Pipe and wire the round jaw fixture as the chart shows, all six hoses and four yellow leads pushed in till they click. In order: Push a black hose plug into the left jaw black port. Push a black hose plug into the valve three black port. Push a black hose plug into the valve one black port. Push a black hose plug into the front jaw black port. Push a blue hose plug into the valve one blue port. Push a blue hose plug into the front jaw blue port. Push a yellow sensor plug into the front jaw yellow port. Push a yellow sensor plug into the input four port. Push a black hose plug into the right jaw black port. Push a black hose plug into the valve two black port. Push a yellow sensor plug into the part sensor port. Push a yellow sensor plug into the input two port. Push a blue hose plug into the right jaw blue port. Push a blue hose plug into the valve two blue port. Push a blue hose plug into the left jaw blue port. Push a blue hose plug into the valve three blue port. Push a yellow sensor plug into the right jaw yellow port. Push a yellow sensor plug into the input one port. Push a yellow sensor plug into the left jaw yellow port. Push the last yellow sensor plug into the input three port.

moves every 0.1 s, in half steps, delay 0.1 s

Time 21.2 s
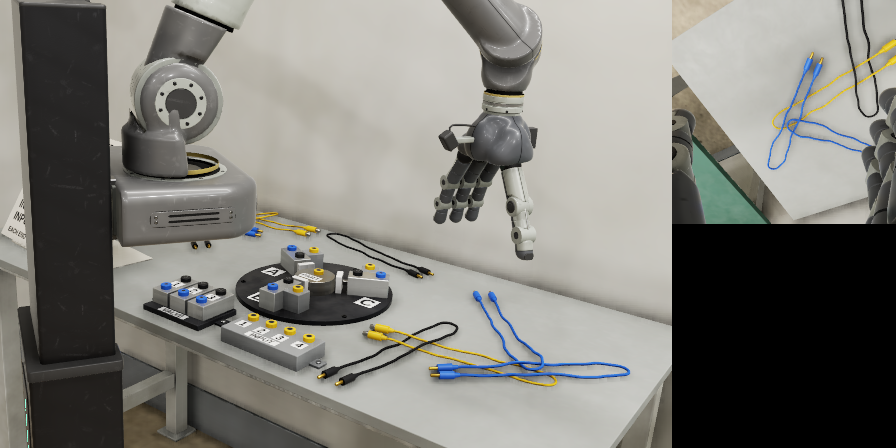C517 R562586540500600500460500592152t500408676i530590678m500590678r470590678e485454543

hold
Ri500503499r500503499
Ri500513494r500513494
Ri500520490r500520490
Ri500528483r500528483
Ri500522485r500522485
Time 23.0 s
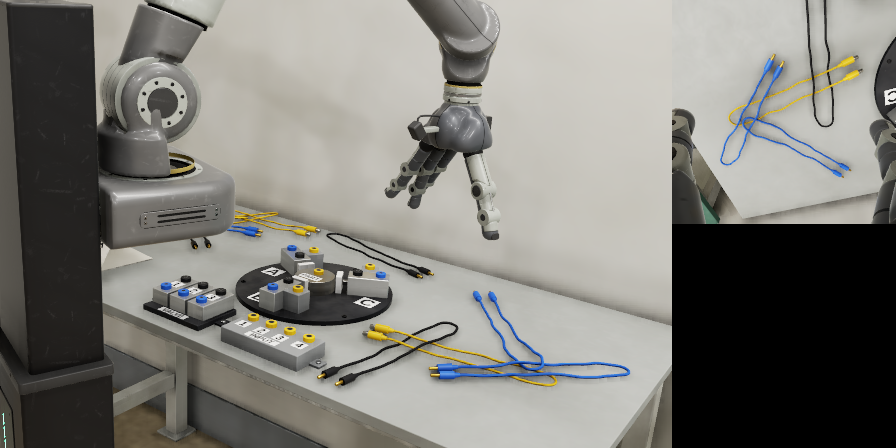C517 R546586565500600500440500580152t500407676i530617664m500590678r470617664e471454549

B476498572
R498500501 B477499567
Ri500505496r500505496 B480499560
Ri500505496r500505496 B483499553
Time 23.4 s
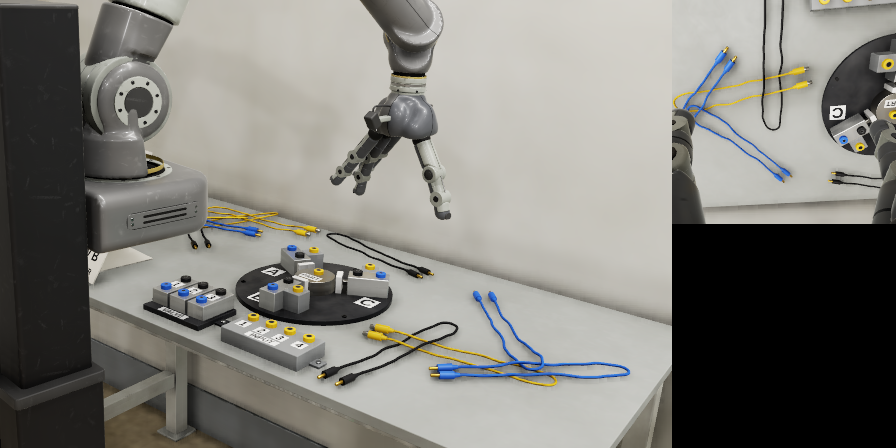C517 R526586583500600500425500566152t500407676i530621661m500590678r470621661e456454552

Ri500504496r500504496 B486499541
R502500499 B491499528
R503500497i500503497r500503497 B496500513
Ri500503497r500503497 B505500507
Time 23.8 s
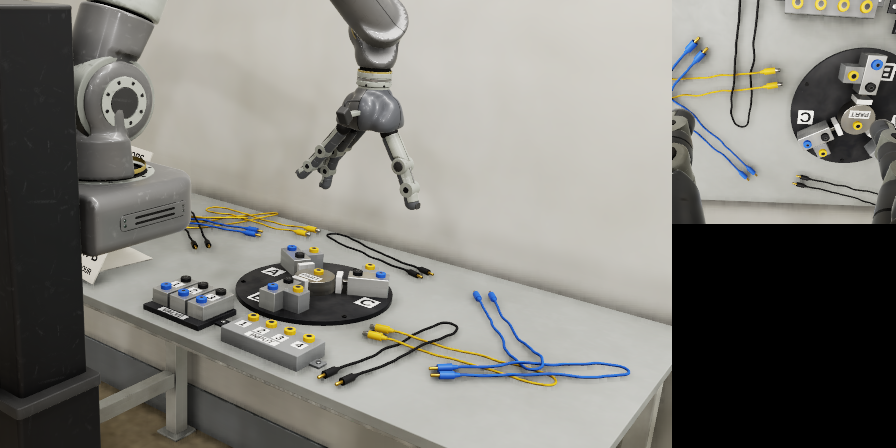C517 R517586589500600500419500558152t500407676i530621660m500590678r470621660e450454553

B518500513
B533500526
B545501536
Ri500503497r500503497 B553502542
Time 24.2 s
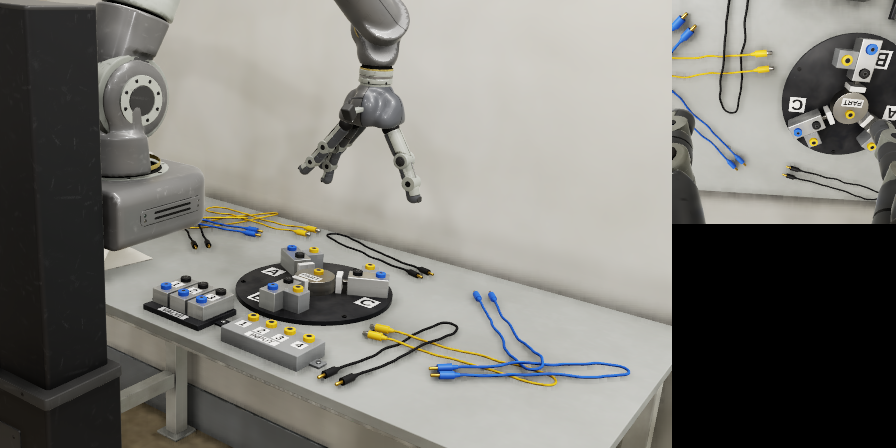C517 R519586607500600500415500553152t500407676i530621661m500590678r470621661e454454566

B554502543
B549502538
Ri500503497r500503497 B540501531
B527501519
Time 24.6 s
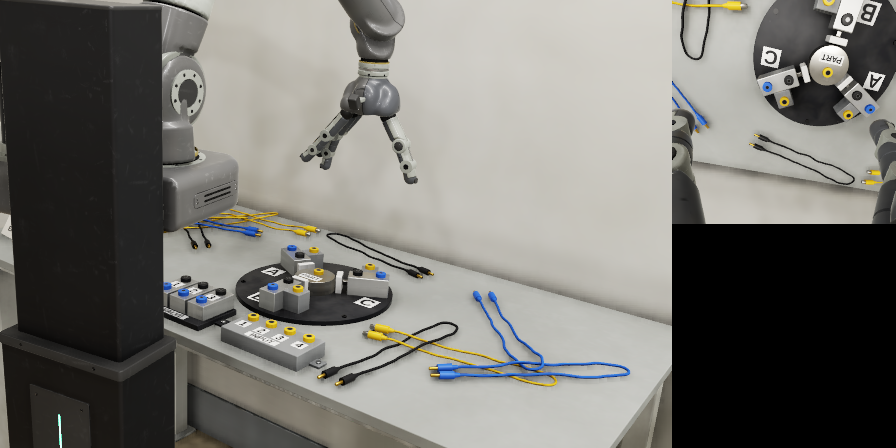C517 R519586638500600500410500543152t500407676i530619662m500590678r470619662e459454589

Ri500503497r500503497 B512500509
R499498494i500503497r500503497
Ri500506494r500506494
hold
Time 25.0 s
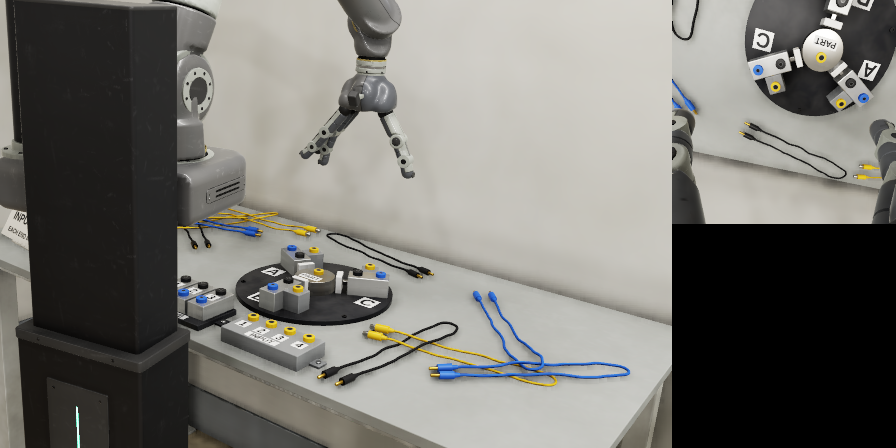C517 R518586641500600500409500541152t500407676i530617663m500590678r470617663e460454592

hold
hold
hold
hold
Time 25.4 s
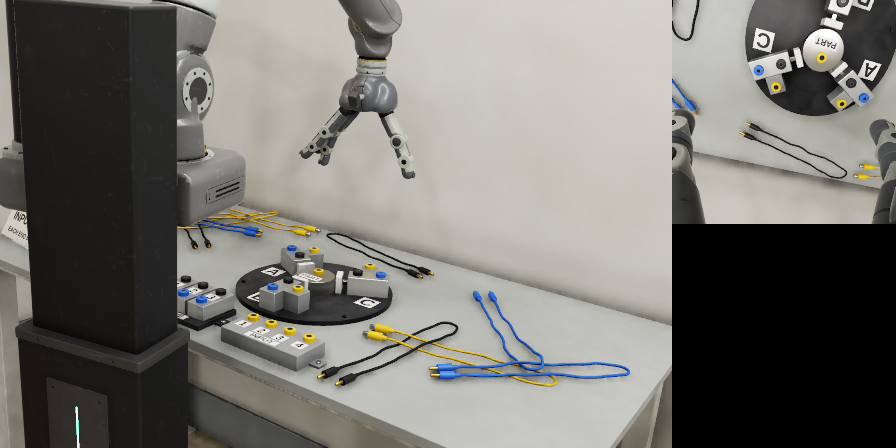C517 R519586641500600500409500541152t500407676i530619662m500590678r470619662e460454592

hold
E498500
E481502
E452506
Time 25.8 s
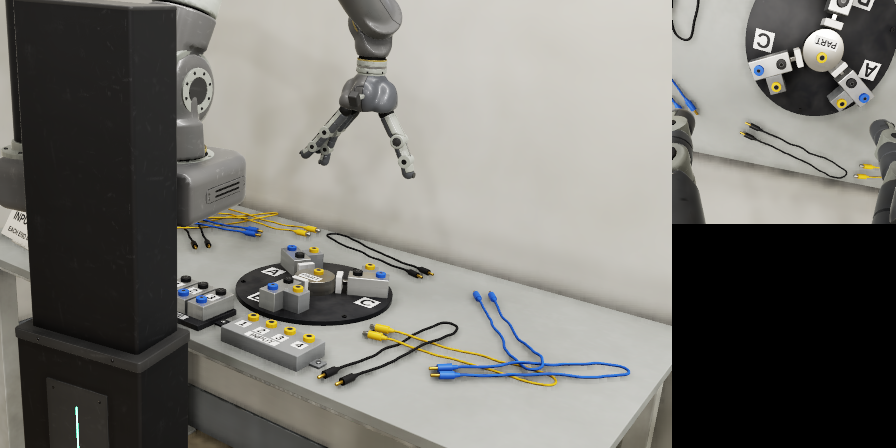C517 R519586641500600500409500541152t500407676i530619662m500590678r470619662e460454592

E420511
E397514
E392515
E407513
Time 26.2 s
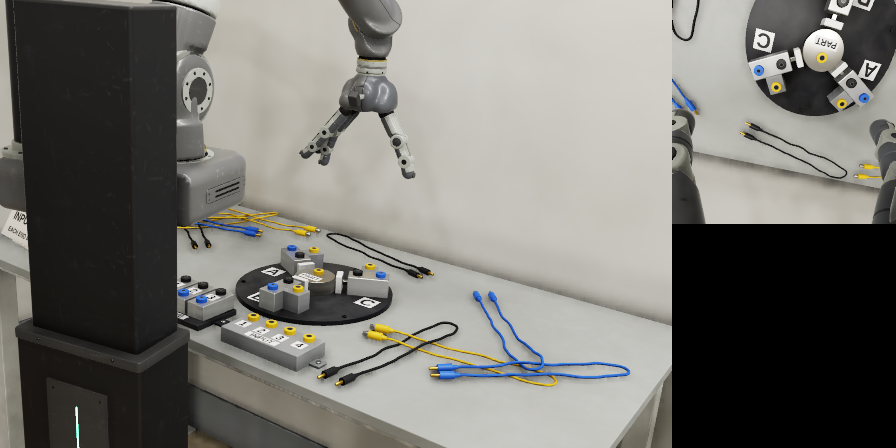C517 R519586641500600500409500541152t500407676i530619662m500590678r470619662e460454592

E438508
hold
hold
hold
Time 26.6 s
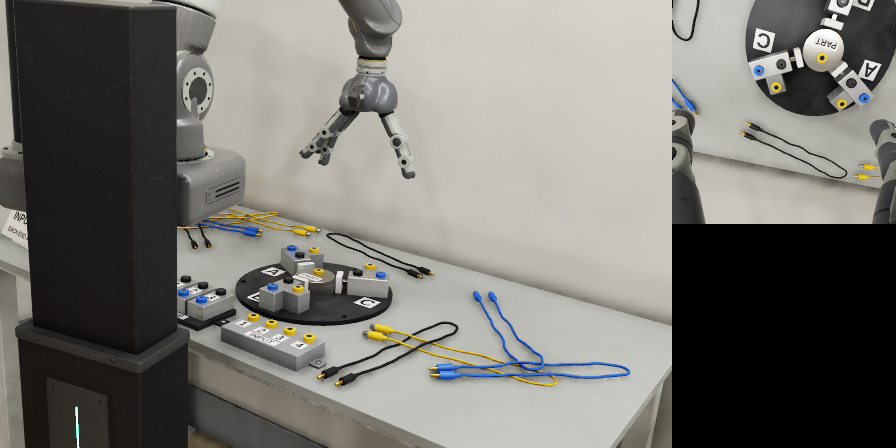C517 R519586641500600500409500541152t500407676i530619662m500590678r470619662e460454592

hold
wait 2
R492498488502514496500t500502500m500498500
R482496473502528490500t500511500m500489500
R473498460500540484500t500512500m500488500
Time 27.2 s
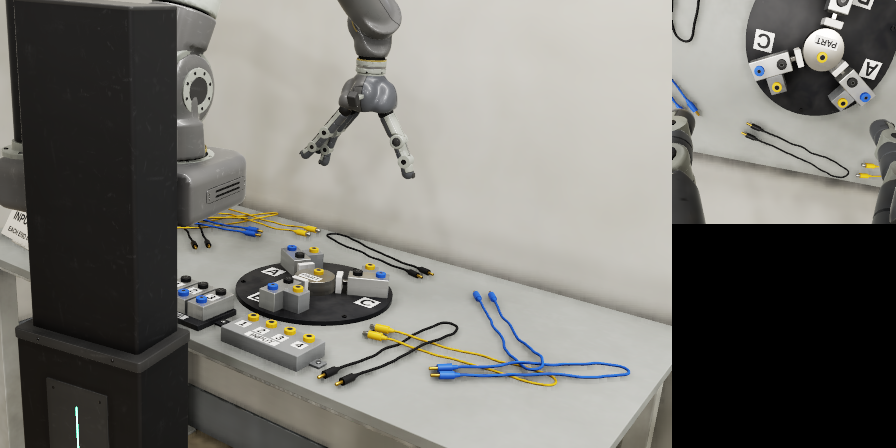C517 R518586639502600501412502548152t500409676i530619662m500589678r470619662e457453589

R469504455500548482500t500511499m500489499
R473510460499552480500t500508499m500490499
R480514467497552481500t500507500m500489500
R492522485497552481500t500506500m500488500
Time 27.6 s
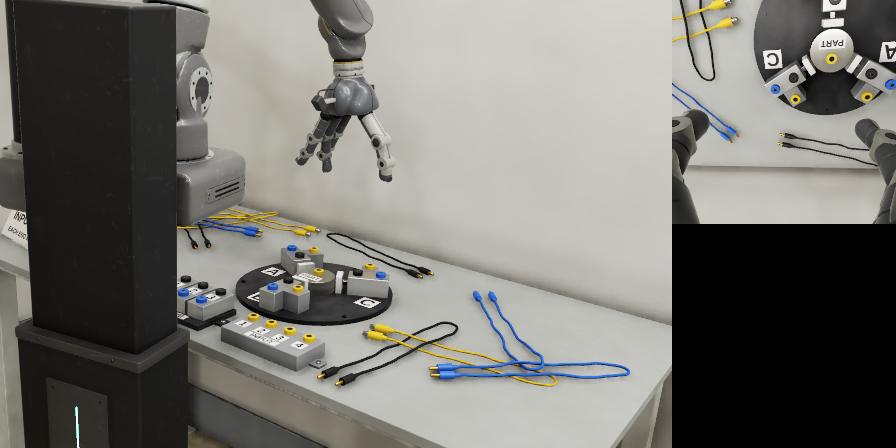C517 R512587630516599497436513576127t500422676i530619662m500573678r470619662e449450585

R507532505496552480500t500507500m500488500
R522542528496552480500t500507500m500488500
R536550551499552480500t500508500m500488500
R548556564500552482500t500508499m500488500e506566619
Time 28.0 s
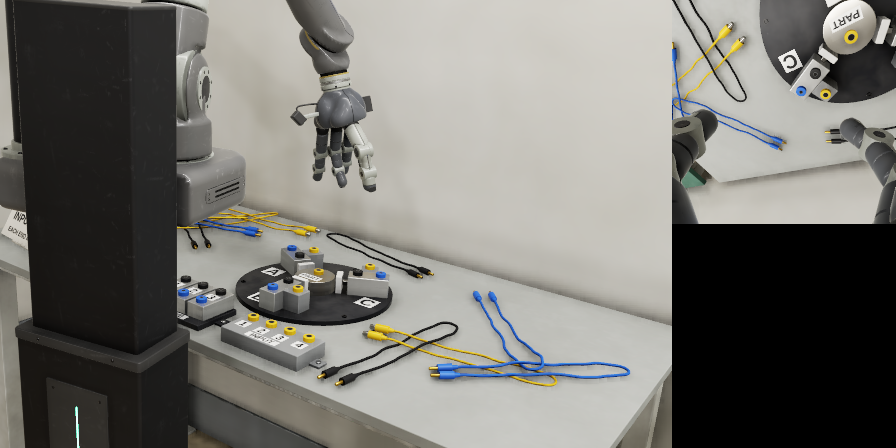C517 R515595633527595486474521594105t500430676i530619662m500558678r470619662e447457603

R555558572501552483500t500509500m500488497e518578615
R557562572505552488500t500509500m500488492e526586602
R557564572511552491500t500510500m500487486
R558562569512552492500t500510500m500488485
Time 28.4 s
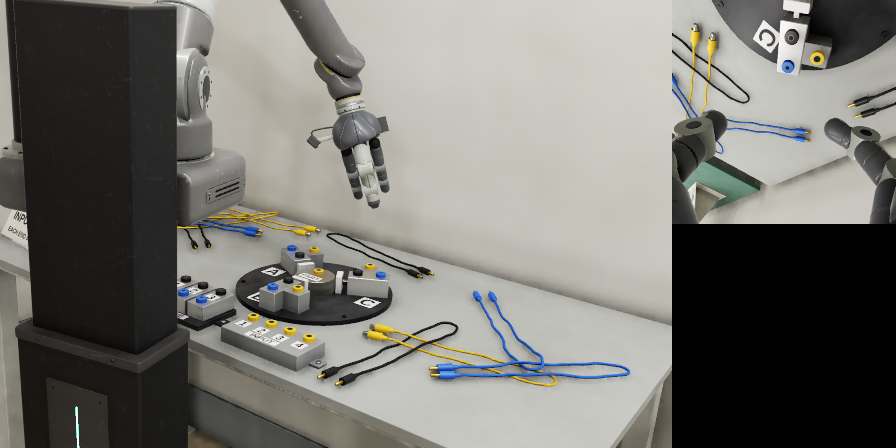C517 R527608648529593475516521597080t500439676i530619662m500542673r470619662e452476626

R559562568516554494500t500510500m500489490
R558564566519552494500t500509498m500490496
R557566565518552493500t500511491m500494499
R554574562518550493500t500512486m500494499
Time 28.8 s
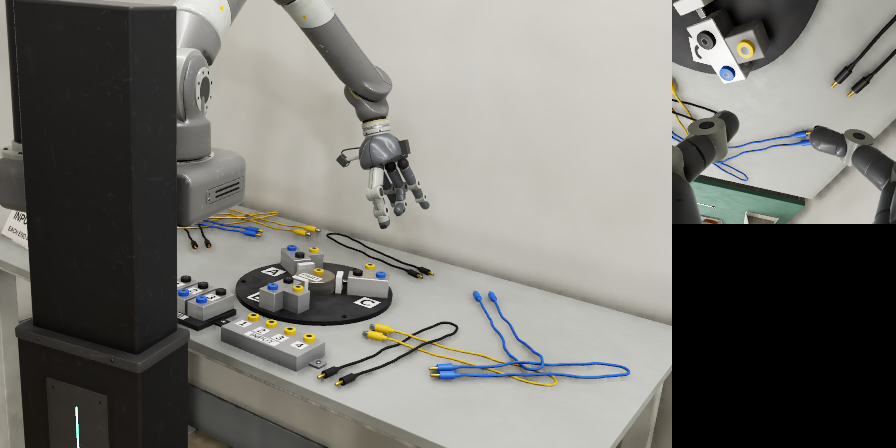C517 R540622663524594474555509583055t500450675i530619662m500528661r470619662e462497639

R549582556516546491500t500512484
R537578539513532491500t500511489m500497500
R523568523509518495500t500509494
R509540511506508498500t500507498
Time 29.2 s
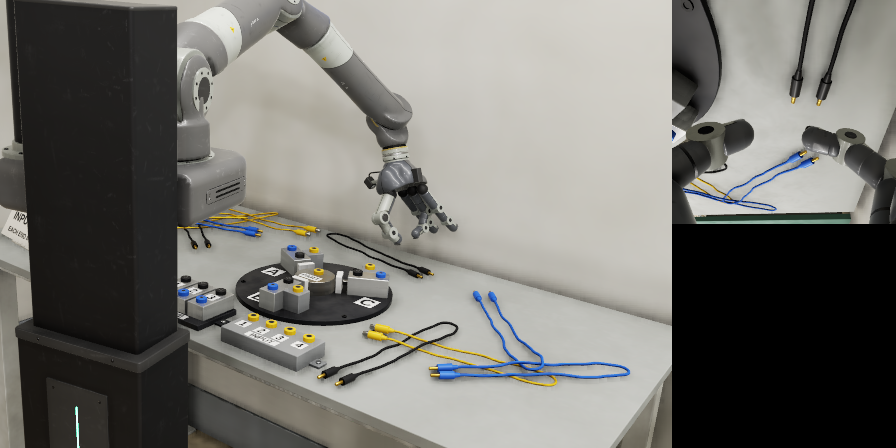C517 R549639673522594475577499563035t500466658i530619662m500524660r470619662e470516644

Rt500505500
Rt500505501
Rt500504500i500505495m500497499r500505495
R502502499t500503501i500506495m500500499r500506495
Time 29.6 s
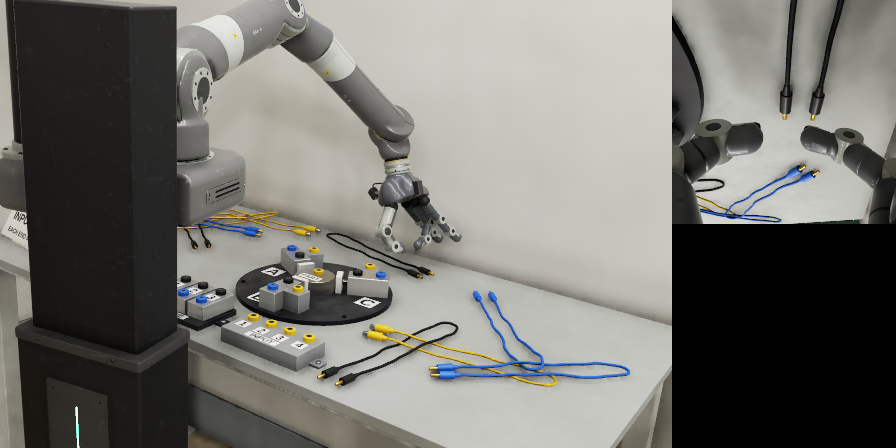C517 R549642674522595476579498562028t500472658i530619662m500524660r470619662e470517645

R505520490t500501499i500505496m500496498r500505496
R510540481t500501500i500504497m500501500r500504497
R510550484i500503497r500503497
R501548492500502500500m500502501
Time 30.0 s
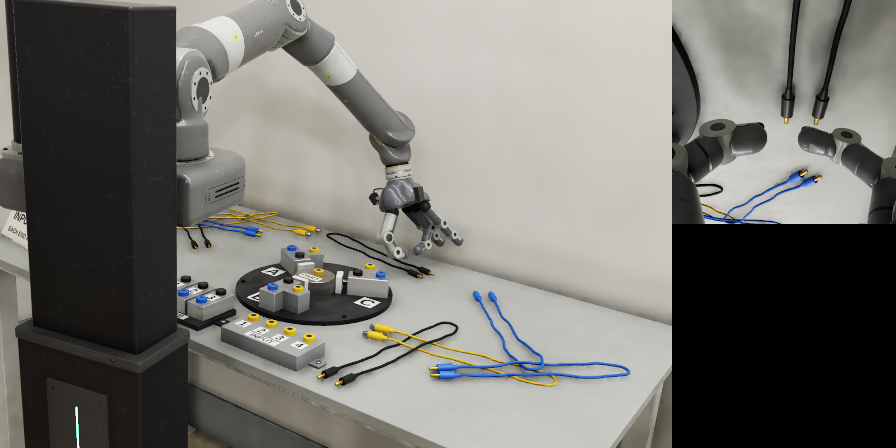C517 R551648671522595476579498562024t500474658i530623659m500522659r470623659e473522645

R486532493502510499500i500503497r500503497
R475514490502518499500
R470506487500520500500i500504496r500504496
R473506487500518500500
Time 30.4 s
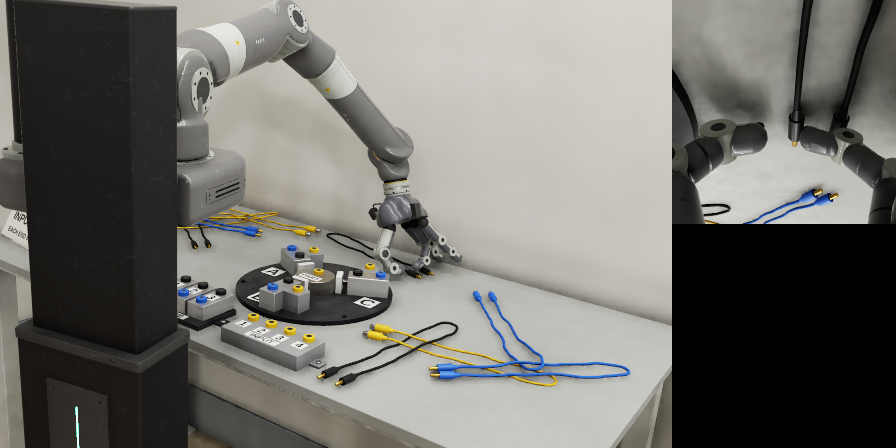C517 R547654670520595475584497554026t500474658i530622660m500523660r470622660e471524646

R484504490500512500500
Ri500504496r500504496
hold
hold
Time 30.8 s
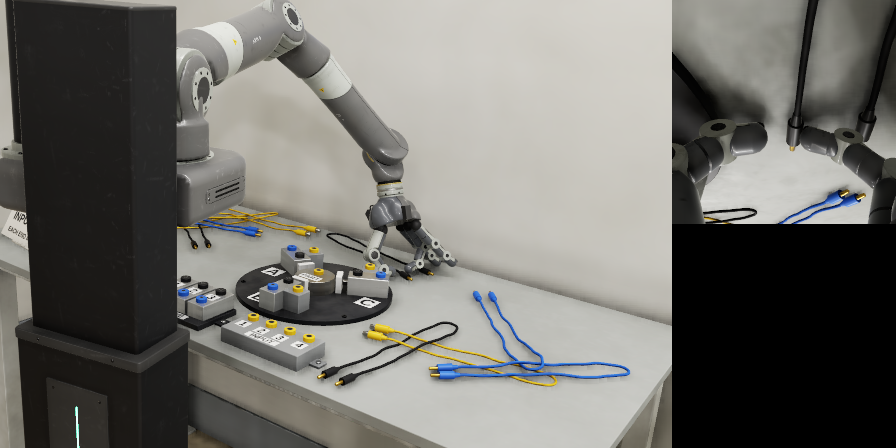C517 R544655668518595473588497548026t500474658i530622660m500523660r470622659e470524646

hold
hold
R505500509
R510502518
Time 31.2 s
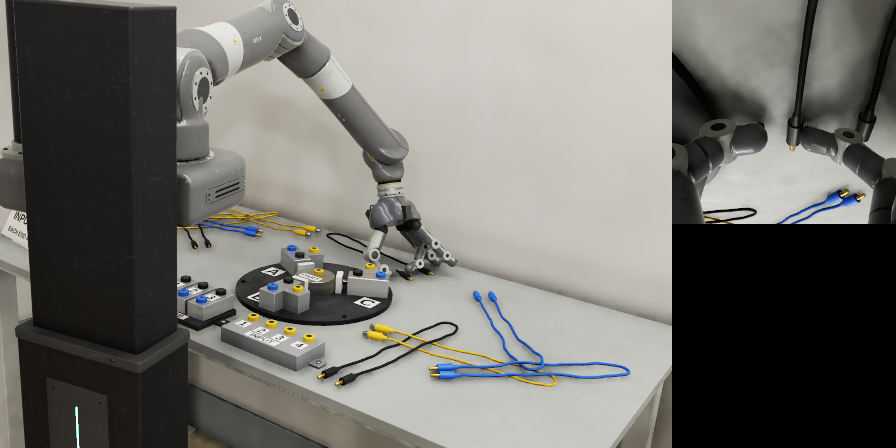C517 R544655668518595473588497548025t500474658i530622660m500523660r470622659e470525646

R507504518
R502506511
R498506504i500502498
R498508501i500503498
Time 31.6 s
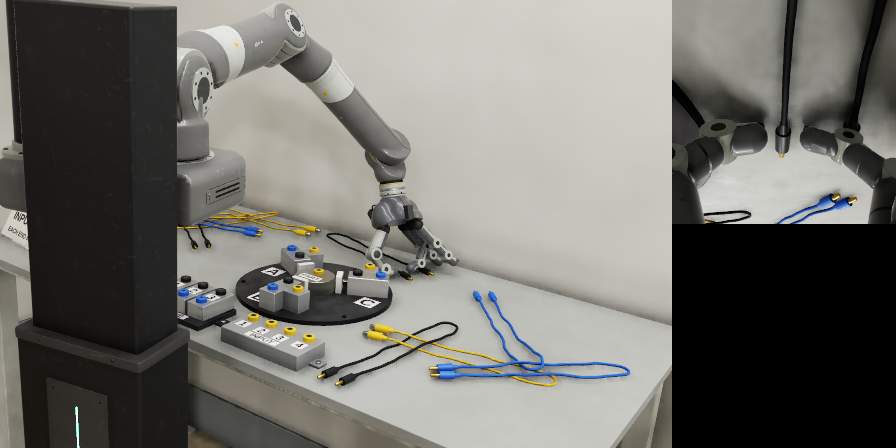C517 R546656671518595473588497548025t500474658i530622659m500523660r470622659e471527647

Ri500503497
Ri500503497
Ri500502497
R500504500i500501499m500501501
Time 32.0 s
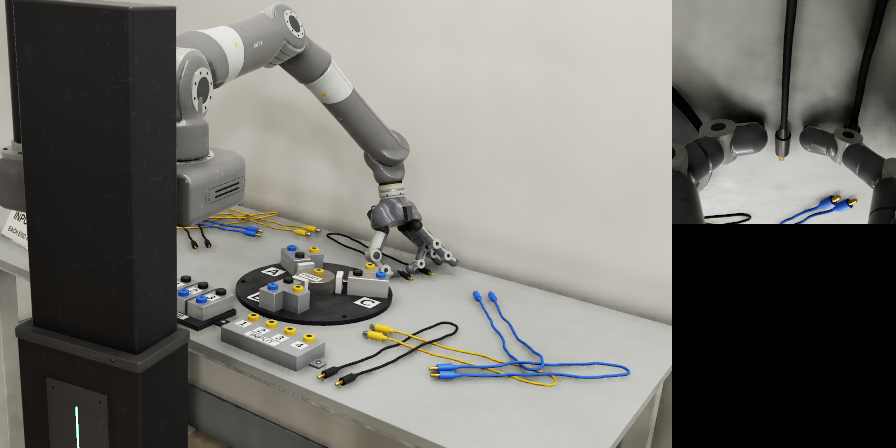C517 R545656671518595474588496548025t500474658i530625657m500523659r470622659e471527647

hold
R500500500i500500501
R500496500
R502496499m500501501
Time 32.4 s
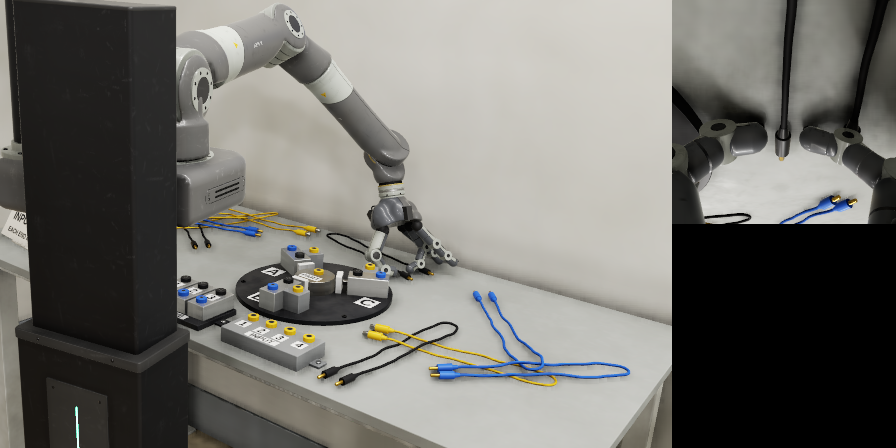C517 R545656672518595474588497548026t500474658i530626656m500523660r470622659e471527647

R503498497
R503504497m500500499
R502508499m500500499
hold
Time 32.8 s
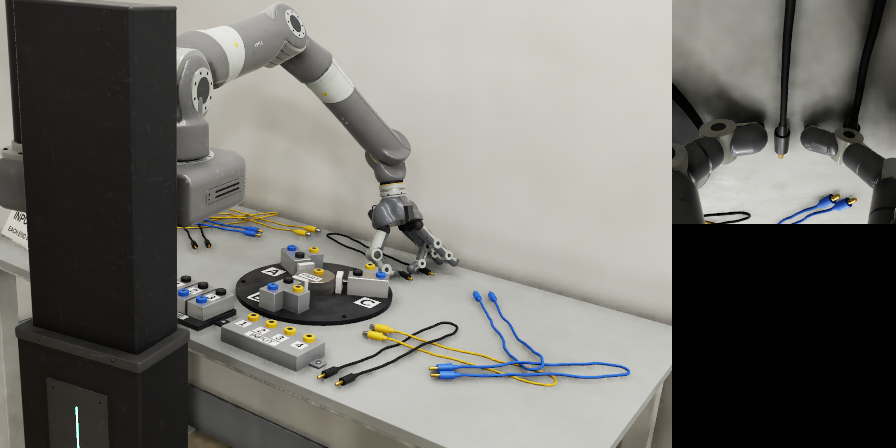C517 R546656671518595473588497548025t500474658i530625657m500523660r470622659e471527646

R499506498m500501501
hold
Rt500504500m500497501r500503497
Rt500505500m500496501
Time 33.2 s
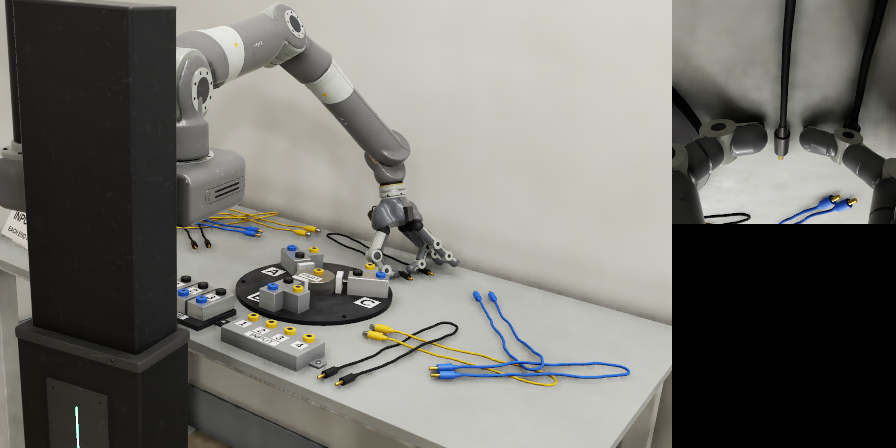C517 R546656671518595474588496548025t500475658i530625657m500523659r470622659e471527647

hold
Rt500504500m500496500
Rm500495500
Rt500503500m500495500
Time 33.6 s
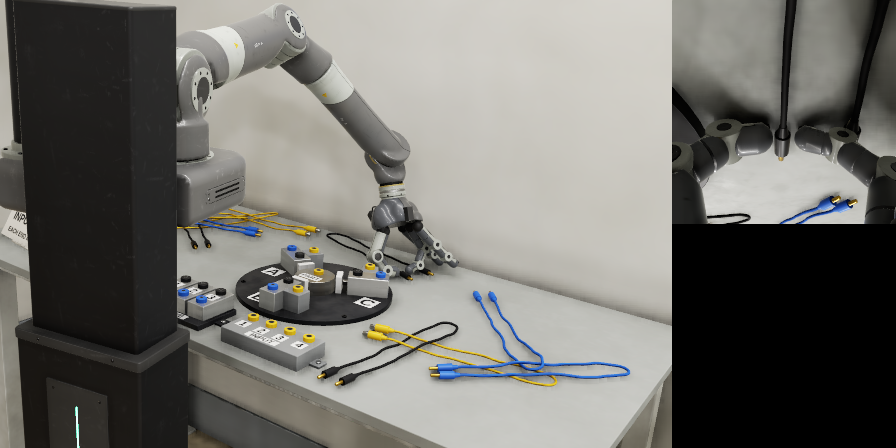C517 R546656671518595474588497548015t500480657i530625657m500518660r470621660e471527646

Rt500503500m500495500
Rt500503500m500495500
Rt500499501m500499500
Rt500504498i500497502m500492495r500502499
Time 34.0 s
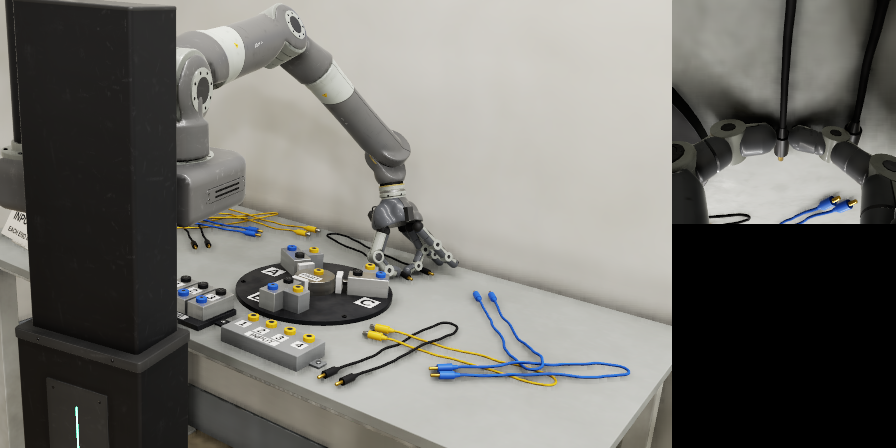C517 R546656671518595474588497548008t500482658i530625656m500513661r470621660e471527646

Rt500501499i500496504m500496497r500500499
Rt500503499i500495505m500495498r500499500
Ri500493506r500496503
Ri500496504
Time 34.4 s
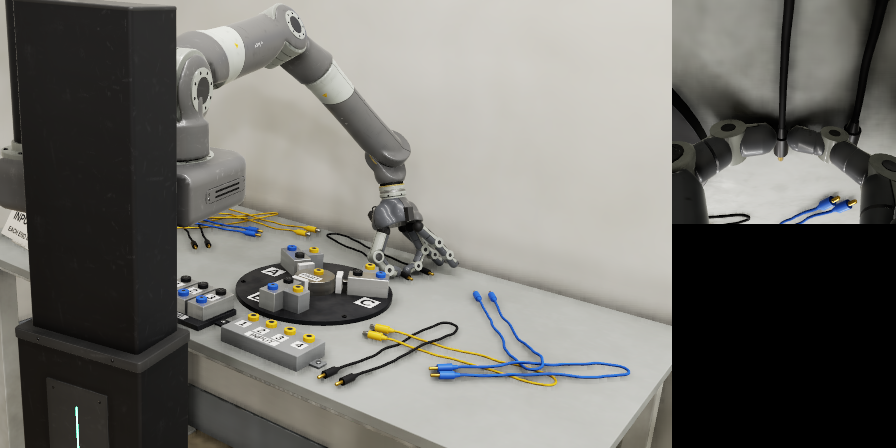C517 R546656671518595474588496548007t500482657i530623658m500513660r470620660e471527646

Rm500495498
R497498497
R493468498500500506500
R487432498502498506500e488440492
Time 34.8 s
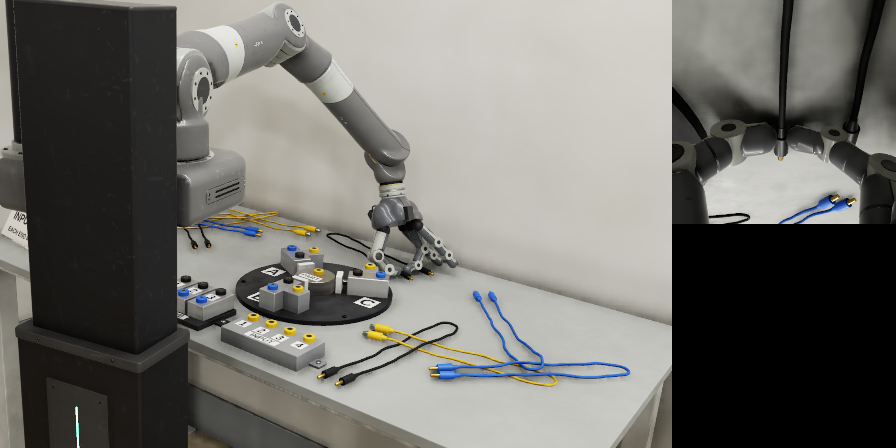C517 R545654671517595474588497548007t500482658i530620661m500512660r470617663e471524646

R469408498511496509500t500504499e478406484
R448402498517494517500e488382465
R429414498524490524500e505374445
R415430497532488531500t500503498e522380428
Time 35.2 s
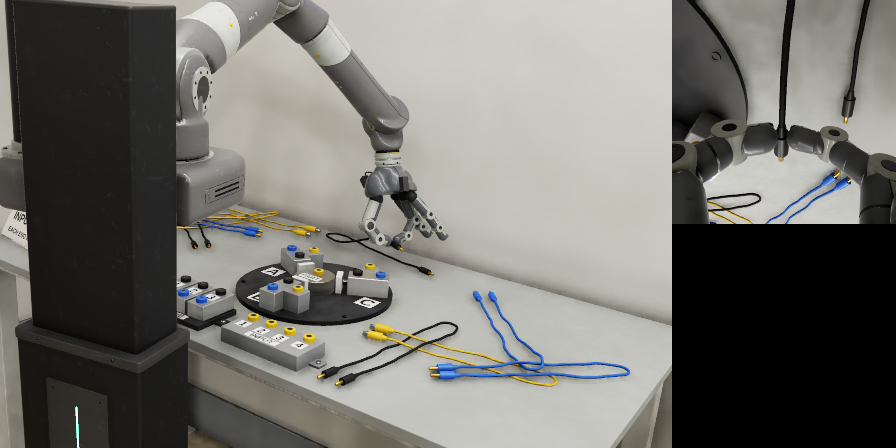C517 R535634671508599488585500552007t500483658i530619662m500513660r470617663e468500639

R408448501536486535500
R410462507537482537500
R420476512537480539500t500504498m500494497r500499501
R431486515538478541500
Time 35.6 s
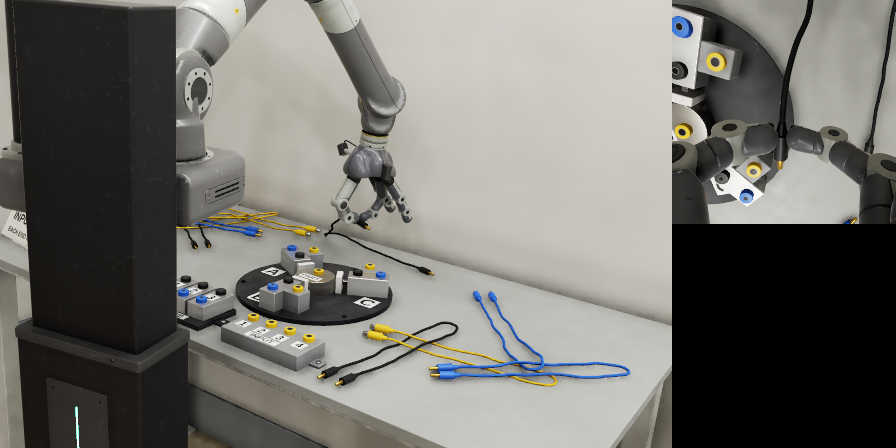C517 R515625673482597514577504564006t500483658i530619662m500512660r470617663e479483621

R438494517538478541500i500500499m500493497r500498502
R442500516538480541500t500505497m500492496r500497502
R446500508538484544500
R449496497538490547500t500506497i500502498m500490495
